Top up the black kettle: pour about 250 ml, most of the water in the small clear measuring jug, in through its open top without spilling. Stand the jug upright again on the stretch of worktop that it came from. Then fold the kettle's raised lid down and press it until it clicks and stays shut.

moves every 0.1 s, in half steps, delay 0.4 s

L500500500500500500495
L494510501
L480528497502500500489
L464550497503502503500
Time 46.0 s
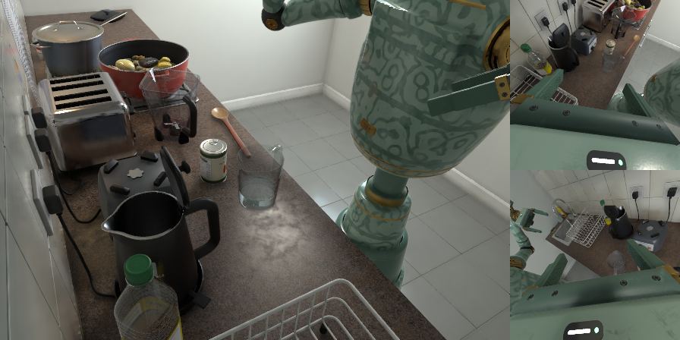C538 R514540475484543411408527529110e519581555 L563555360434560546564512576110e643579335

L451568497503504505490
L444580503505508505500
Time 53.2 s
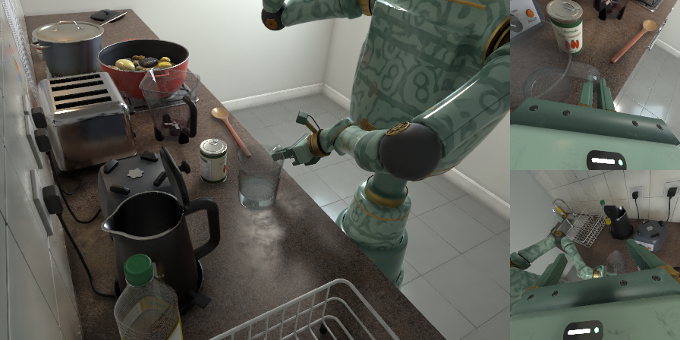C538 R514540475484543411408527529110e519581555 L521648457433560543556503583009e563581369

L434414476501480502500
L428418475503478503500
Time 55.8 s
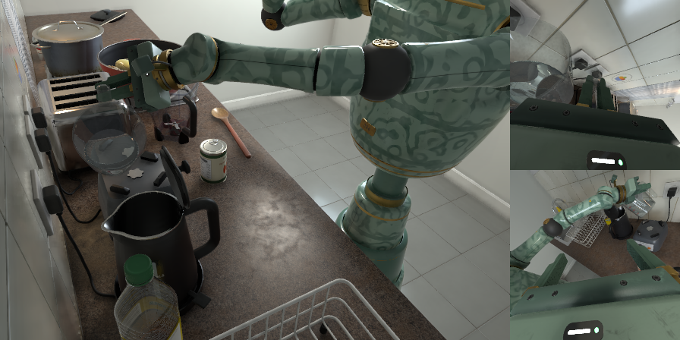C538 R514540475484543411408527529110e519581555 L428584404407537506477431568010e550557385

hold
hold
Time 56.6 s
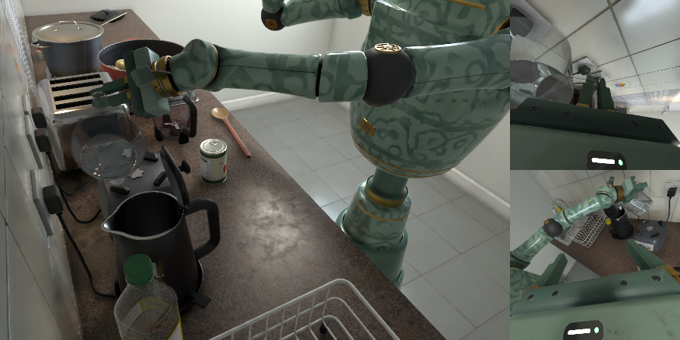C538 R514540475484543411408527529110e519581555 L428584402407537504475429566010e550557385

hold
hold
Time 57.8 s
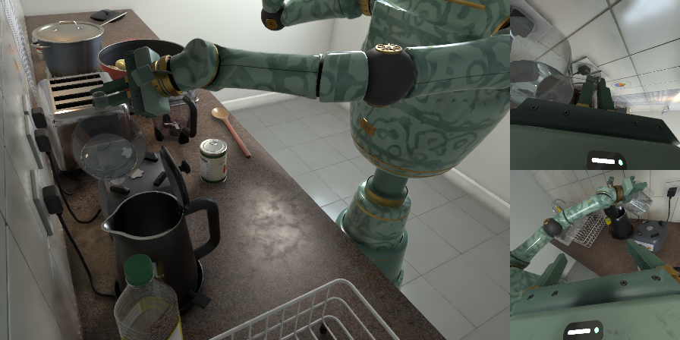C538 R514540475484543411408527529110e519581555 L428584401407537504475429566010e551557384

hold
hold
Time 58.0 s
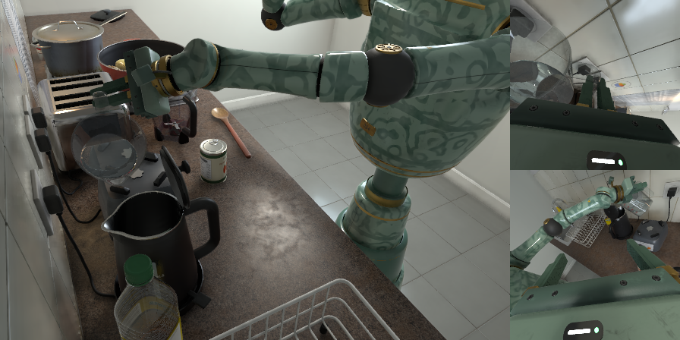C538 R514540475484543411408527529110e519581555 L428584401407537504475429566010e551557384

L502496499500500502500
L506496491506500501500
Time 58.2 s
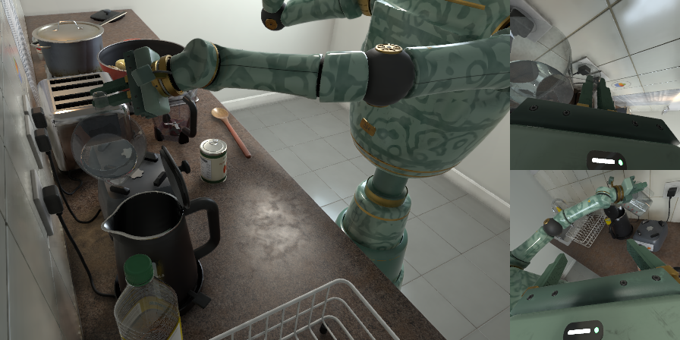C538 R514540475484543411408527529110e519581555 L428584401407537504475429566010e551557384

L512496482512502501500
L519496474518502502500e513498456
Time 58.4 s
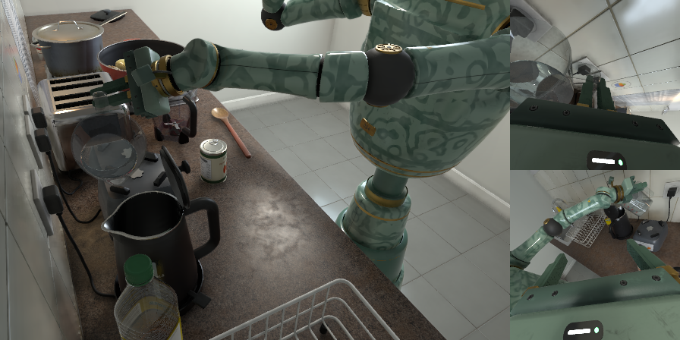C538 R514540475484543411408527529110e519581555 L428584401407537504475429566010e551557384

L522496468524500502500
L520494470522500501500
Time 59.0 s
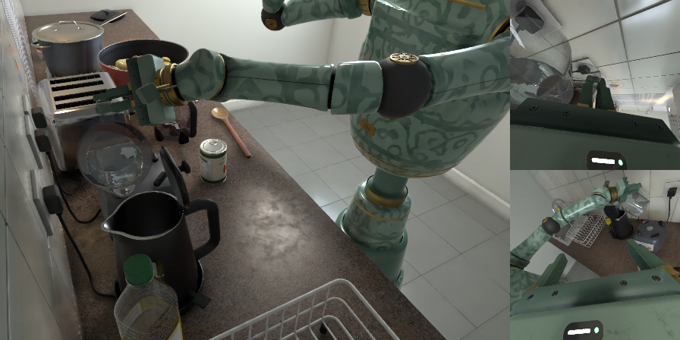C538 R514540475484543411408527529110e519581555 L432584395407534511476418552010e555558374

L506490493505500503500
L506492493507500504500
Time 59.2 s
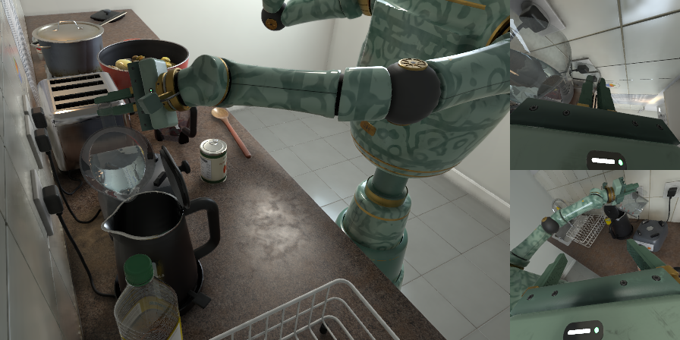C538 R514540475484543411408527529110e519581555 L434583393406532514478415547010e556559371

L506490493507500504500
L506490493505500503500
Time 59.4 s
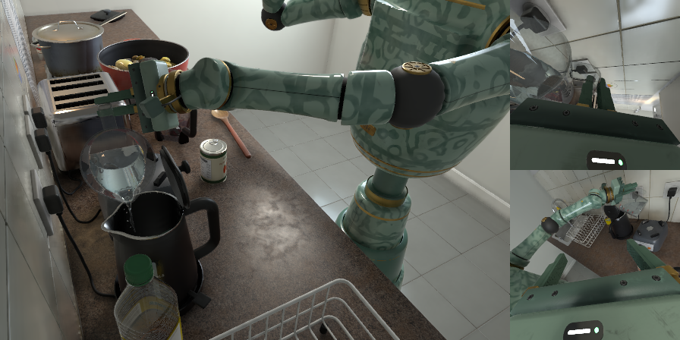C538 R514540475484543411408527529110e519581555 L434582392406531514479413545010e557559369

L506490493505500503500
L506490493505500503500
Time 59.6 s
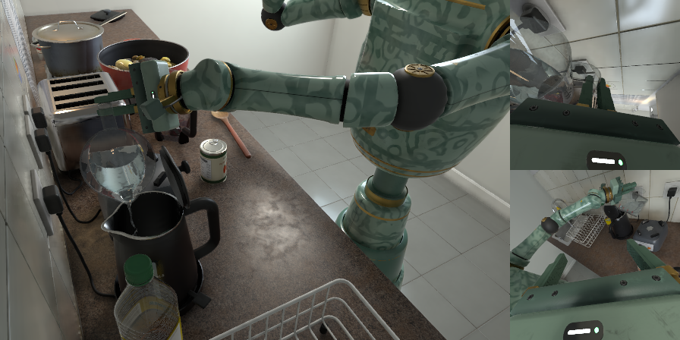C538 R514540475484543411408527529110e519581555 L434582391406529515480412543010e557559368

L504490493505500503500
L504490493505500503500
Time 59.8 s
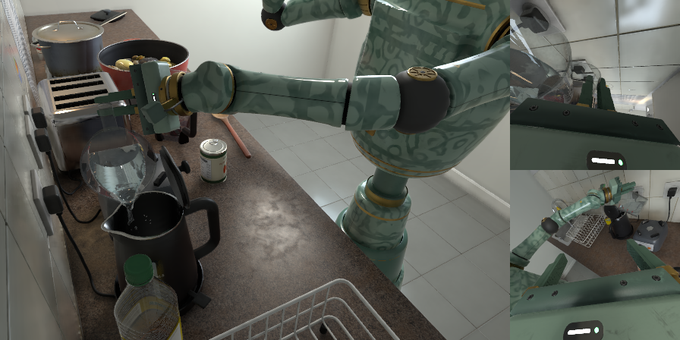C538 R514540475484543411408527529110e519581555 L435581390405528516481411541010e558560367

L506490491507500504500
L506492491507500504500
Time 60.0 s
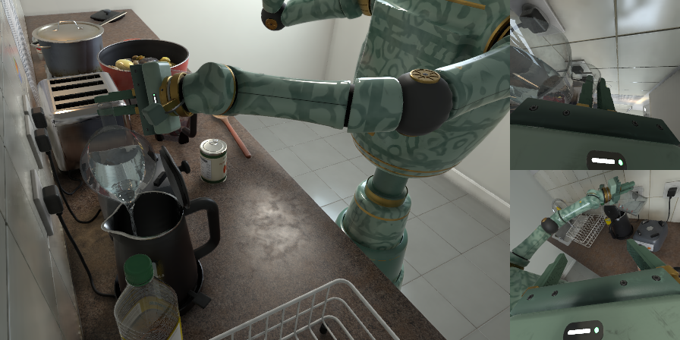C538 R514540475484543411408527529110e519581555 L435580389405526516482410539010e559560366

L506492493505500503500
L506490493505500503500
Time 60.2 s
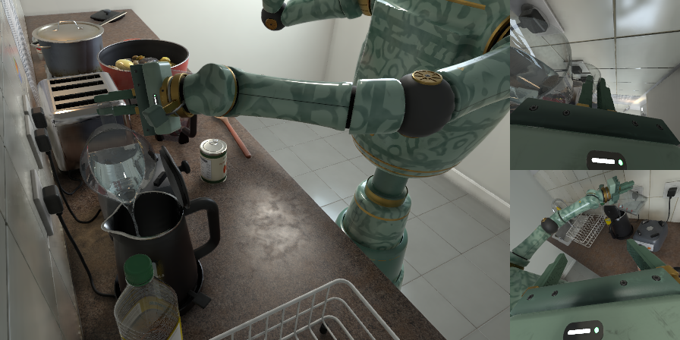C538 R514540475484543411408527529110e519581555 L435580389405525517483409537009e559560366

L506490493507500504500
L506492493507500504500
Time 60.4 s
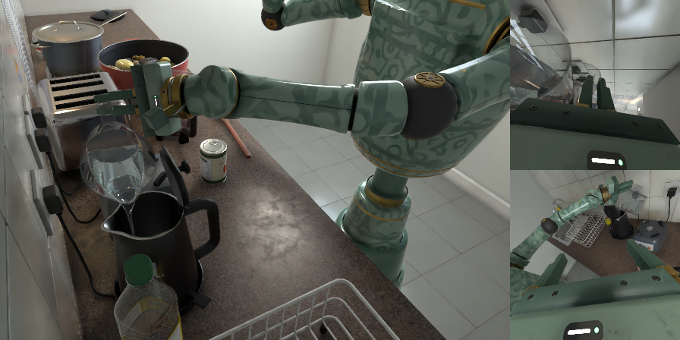C538 R514540475484543411408527529110e519581555 L436579388404523518484407534009e560561365

L506492493505500503500
L506490493505500503500
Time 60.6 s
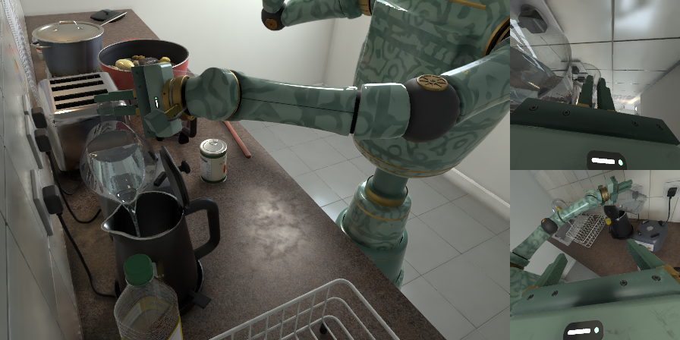C538 R514540475484543411408527529110e519581555 L436578387404522518485407532009e560561364

L506490493505500503500
L506490493505500503500
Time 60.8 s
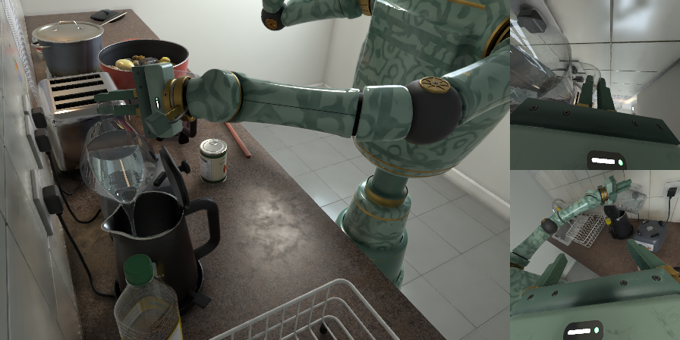C538 R514540475484543411408527529110e519581555 L437578386404520519486405529009e561561363

L506492491507500504500
L506492491507500504500
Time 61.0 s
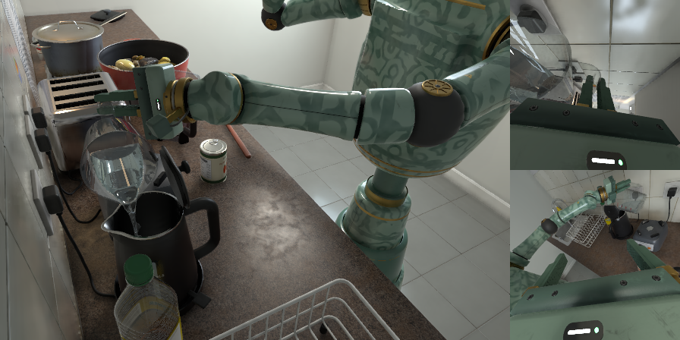C538 R514540475484543411408527529110e519581555 L437577385404519519487405527009e562562362

L504492493507500504500
L504490493505500503500
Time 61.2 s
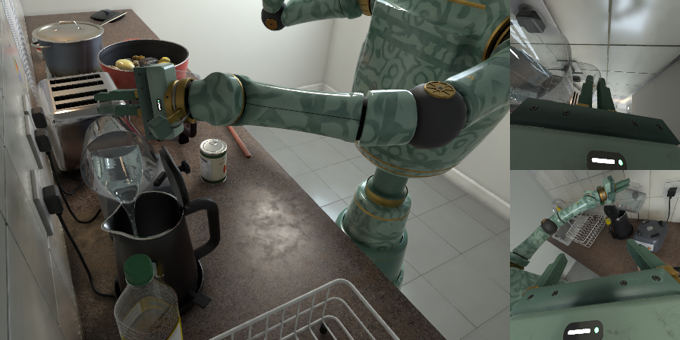C538 R514540475484543411408527529110e519581555 L437576385404518520488404526009e562562362

L506492493505500503500
L506490493505500503500
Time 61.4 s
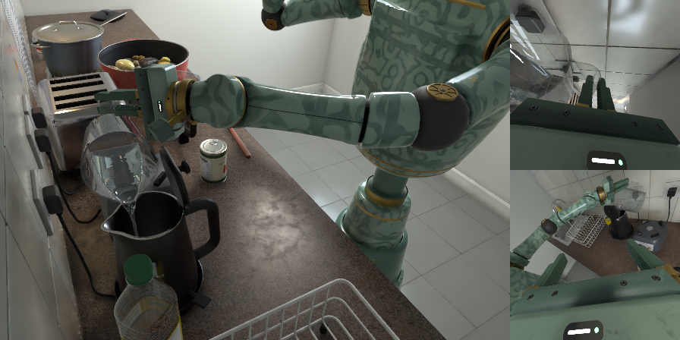C538 R514540475484543411408527529110e519581555 L438576384403516520489403523009e563563361

L506492493507500504500
L506490493507500504500
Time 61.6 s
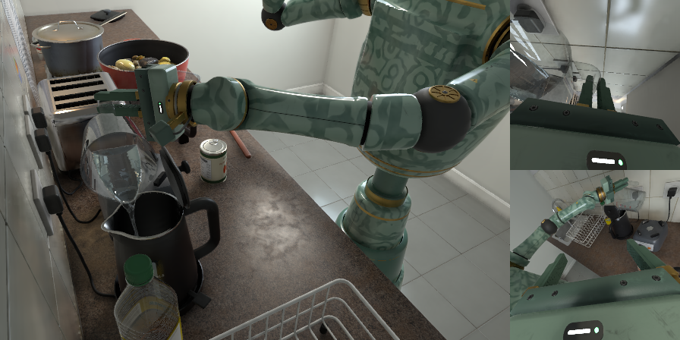C538 R514540475484543411408527529110e519581555 L438575383403514520490403521009e563562360

hold
L495508513489500495500
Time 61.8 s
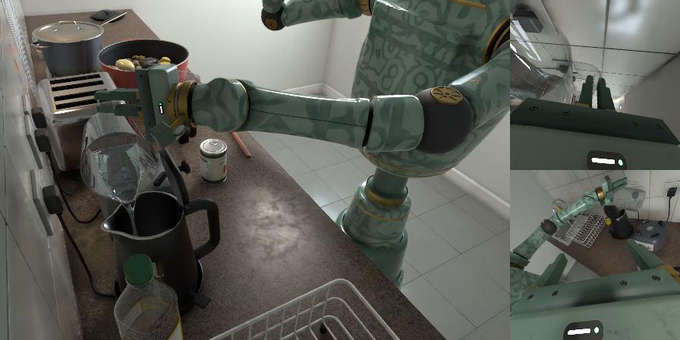C538 R514540475484543411408527529110e519581555 L439575382403513521491402518009e564563360

L486522532474500488500
L482528541468500486500
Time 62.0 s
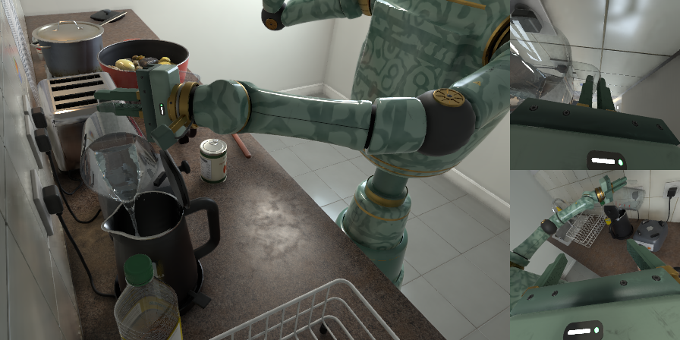C538 R514540475484543411408527529110e519581555 L439574381403511521492402516009e564563359

L482530543468500486500
L482528543469500484500
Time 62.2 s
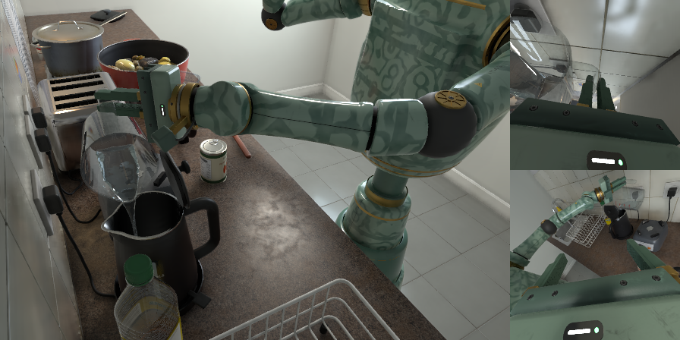C538 R514540475484543411408527529110e519581555 L439575382403513521491402519009e564563360

L482522543469500484500
L480510542468500486500
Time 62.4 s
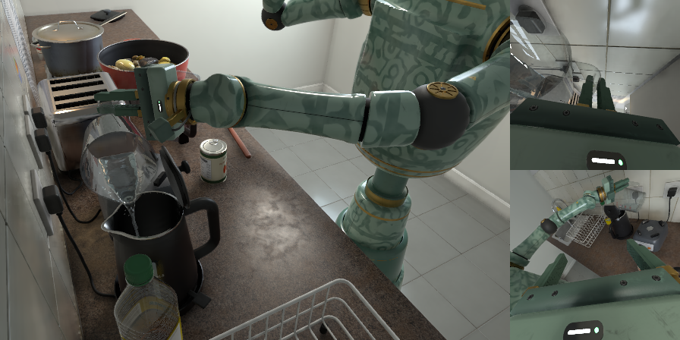C538 R514540475484543411408527529110e519581555 L436578386404521519485406531009e561561363

L478500542470500487500
L481494535478498491500
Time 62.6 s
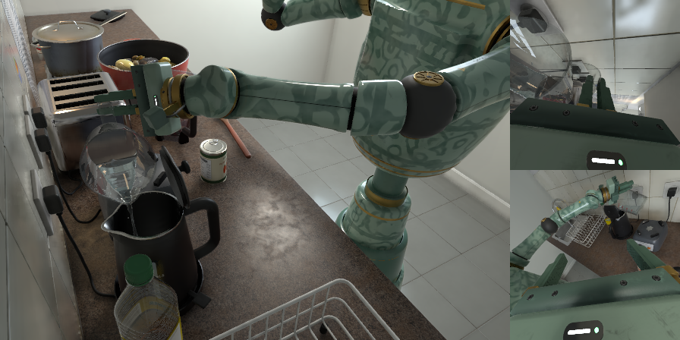C538 R514540475484543411408527529110e519581555 L434581391405528516480411542009e557559368

L488494524485498494500
L495496511
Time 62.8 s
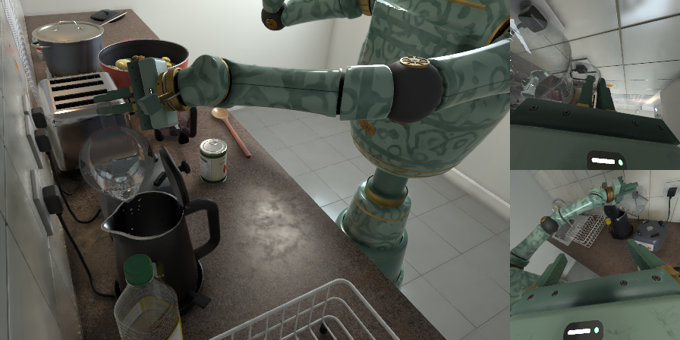C538 R514540475484543411408527529110e519581555 L432583395407535512476418552009e554556375

L500496502498500500500
hold
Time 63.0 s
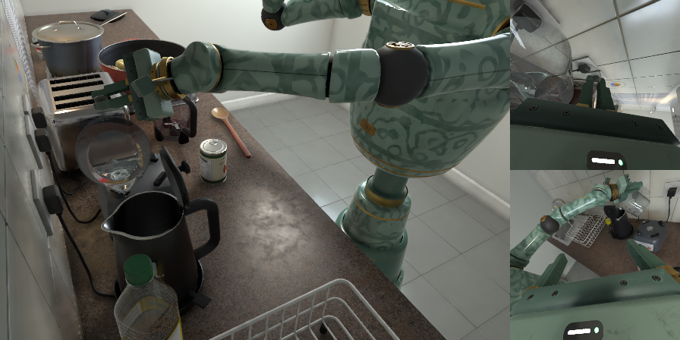C538 R514540475484543411408527529110e519581555 L430583399409540508472424559009e551554382

hold
hold
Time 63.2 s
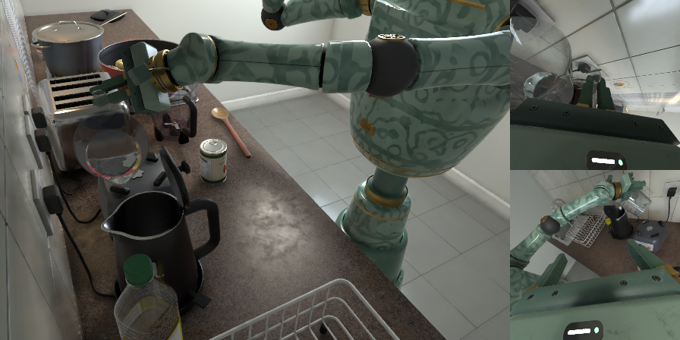C538 R514540475484543411408527529110e519581555 L429583401409541507471427561009e550553385

L502498500
hold
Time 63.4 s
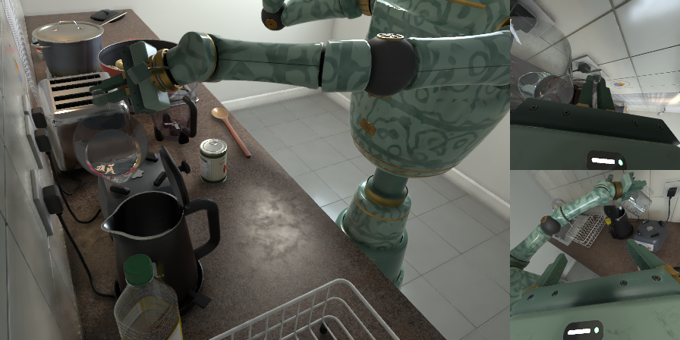C538 R514540475484543411408527529110e519581555 L429583401409541507471427562009e550553385

hold
hold
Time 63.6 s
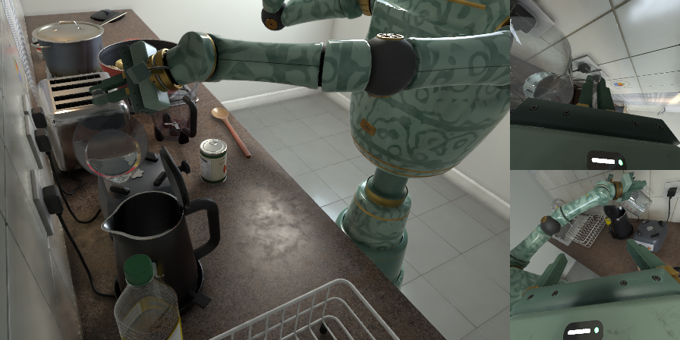C538 R514540475484543411408527529110e519581555 L429582401409541507471427562009e550553385

hold
hold
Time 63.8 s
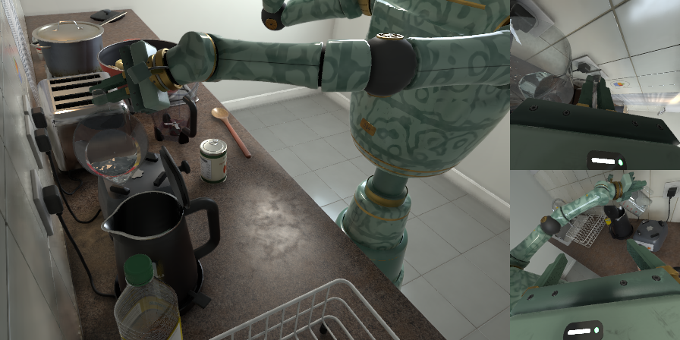C538 R514540475484543411408527529110e519581555 L429583401409541507471427561009e550553385

hold
hold
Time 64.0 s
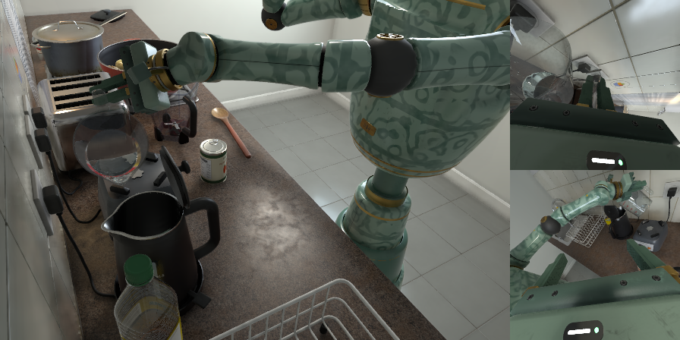C538 R514540475484543411408527529110e519581555 L429583401409541507471427561009e550554385

hold
hold
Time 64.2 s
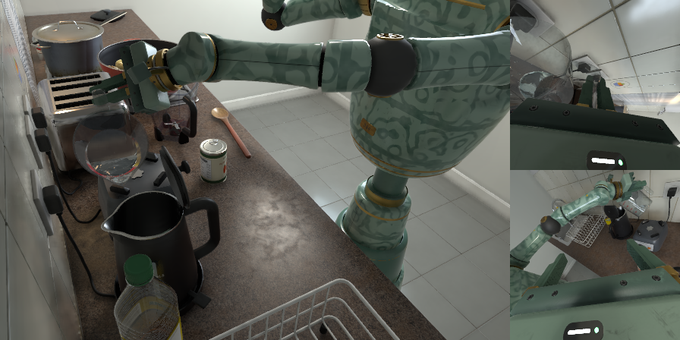C538 R514540475484543411408527529110e519581555 L429583401409541507471427561009e550554385

hold
L502498517494504499500
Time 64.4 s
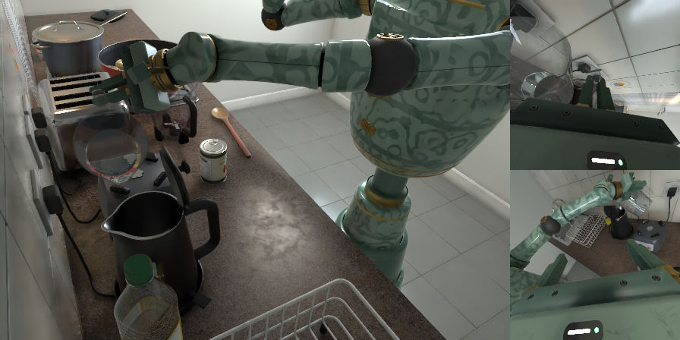C538 R514540475484543411408527529110e519581555 L429583401409541507471427561009e550554385

L503500538487508495500
L503502564479510493500
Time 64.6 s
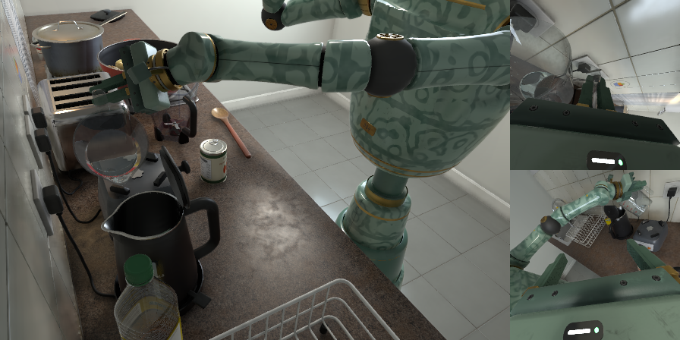C538 R514540475484543411408527529110e519581555 L429583401409541507471427561009e550554385

L505504581473514492500
L514510588471518491500
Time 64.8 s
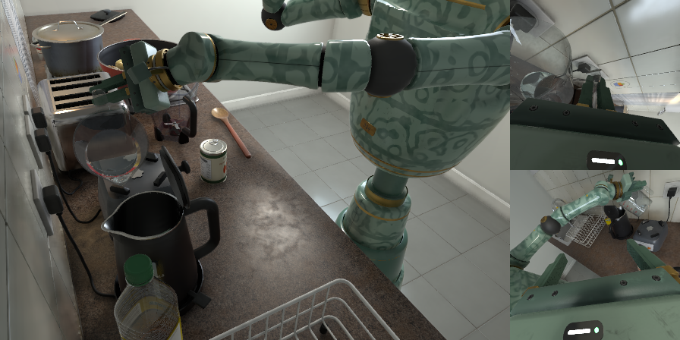C538 R514540475484543411408527529110e519581555 L429583402409542507472428563009e550553386

L529514585469520491500
L551522572469522493500
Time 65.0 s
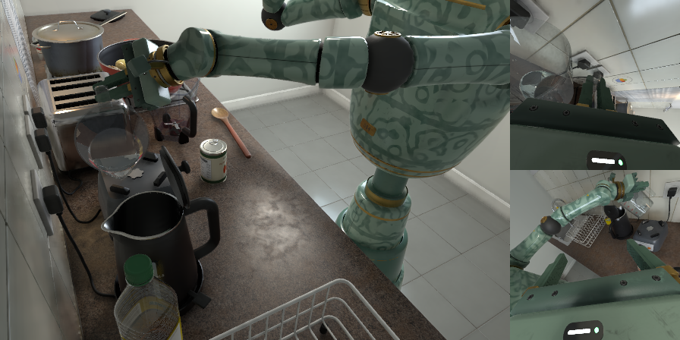C538 R514540475484543411408527529110e519581555 L429583408411545507472433569009e549553390

L571528556470522497500
L588536544473524500500
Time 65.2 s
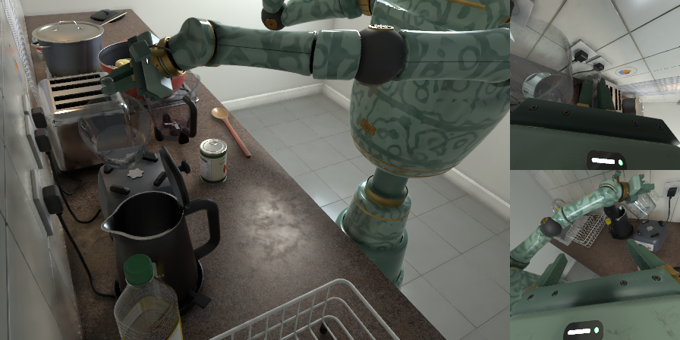C538 R514540475484543411408527529110e519581555 L430584418413549508475442578009e548552395

L598540536476524498500
L602540530478524499500
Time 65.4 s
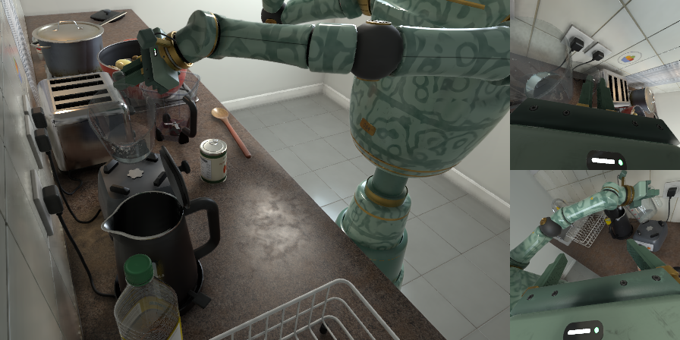C538 R514540475484543411408527529110e519581555 L435587426415552509480453586009e548550393

L600542530477524501500
L599542532475524500500
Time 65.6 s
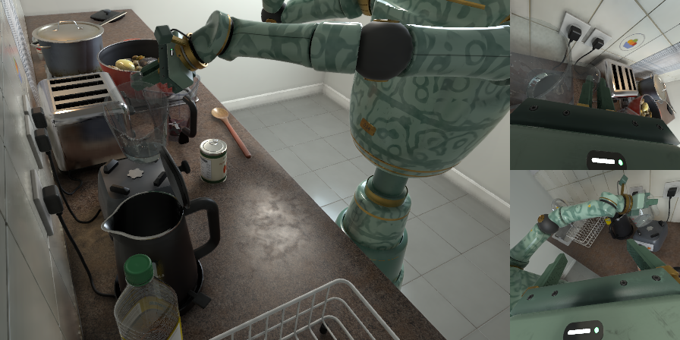C538 R514540475484543411408527529110e519581555 L444590431416553510487462592009e550549386

L599542532476524498500
L601548532478524499500
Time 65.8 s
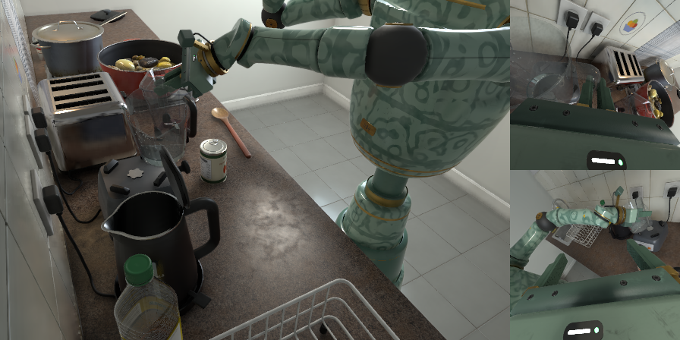C538 R514540475484543411408527529110e519581555 L455595435417554513495470595009e552548379

L598552530480524499500
L594560529482526500500
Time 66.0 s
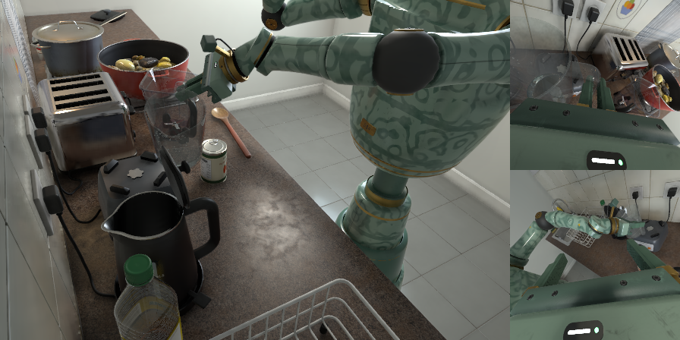C538 R514540475484543411408527529110e519581555 L465599438418555515504479598009e554549375

L588564527484526500500
L584572526485526501500
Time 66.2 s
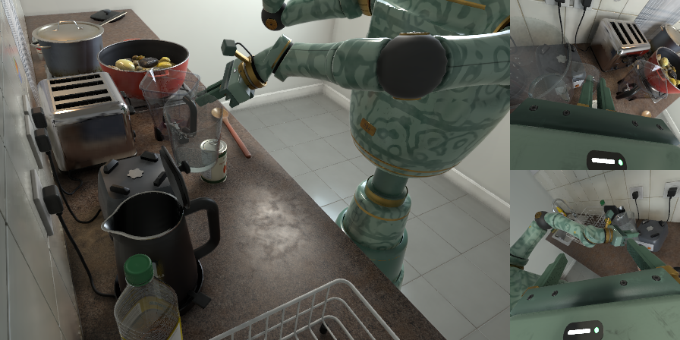C538 R514540475484543411408527529110e519581555 L476604441420557518513487598009e555549372

L581576523489524502500e505544495
L575580522492524500500
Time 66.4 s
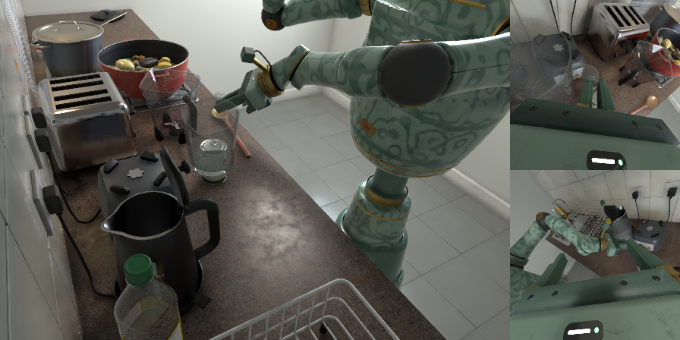C538 R514540475484543411408527529110e519581555 L486610445421558521522494597009e556552370

L571584523494524501500
L567584522494524501500
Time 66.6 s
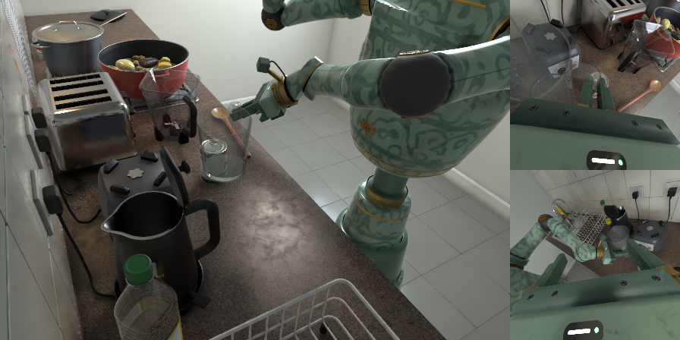C538 R514540475484543411408527529110e519581555 L495618448423559526532499595009e557556369

L561578519496522501500
L542562512496514499500
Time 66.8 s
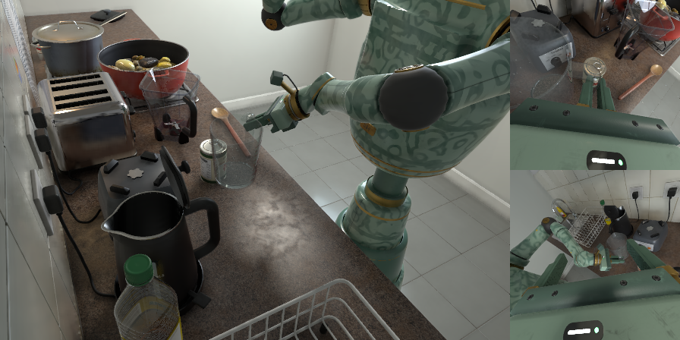C538 R514540475484543411408527529110e519581555 L504627450426559531540502592009e558562369

L524548504496506499500
L508536502
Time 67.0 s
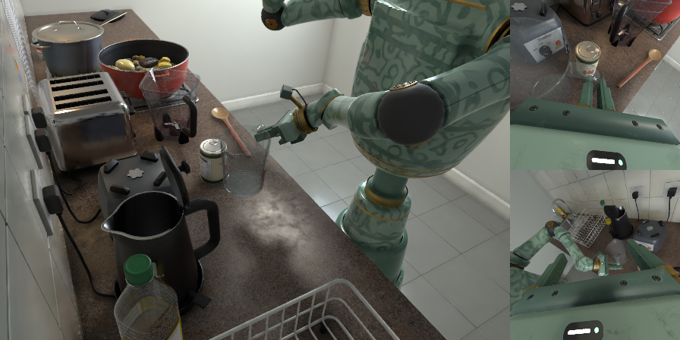C538 R514540475484543411408527529110e519581555 L511636453429559537548504587009e559569369

L502528500
L500514498
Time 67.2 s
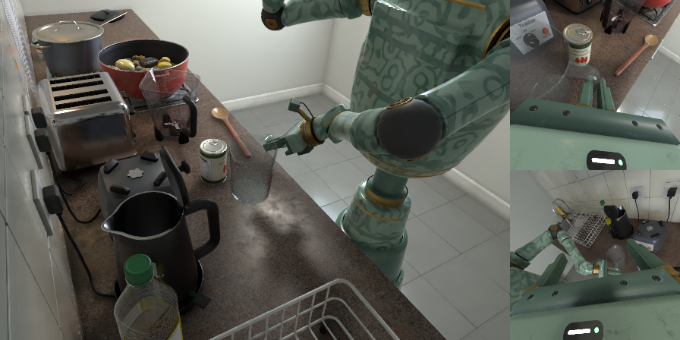C538 R514540475484543411408527529110e519581555 L516643454431560541554504584009e560574369

L502504499
hold
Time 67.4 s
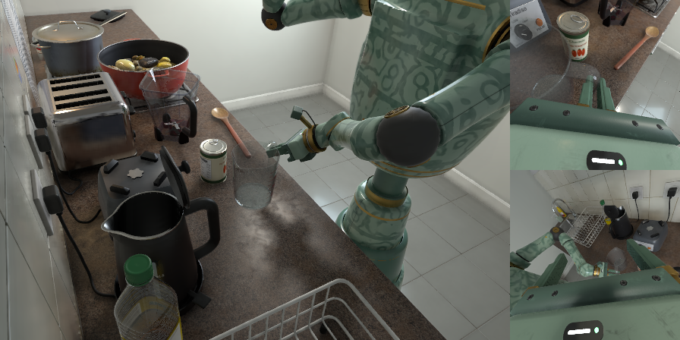C538 R514540475484543411408527529110e519581555 L517647455432560541554505584009e561577370

hold
hold
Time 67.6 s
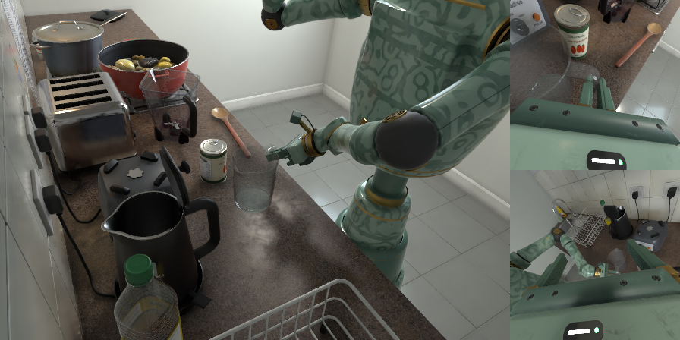C538 R514540475484543411408527529110e519581555 L517649455432560541554505584009e561578370

hold
L498498500
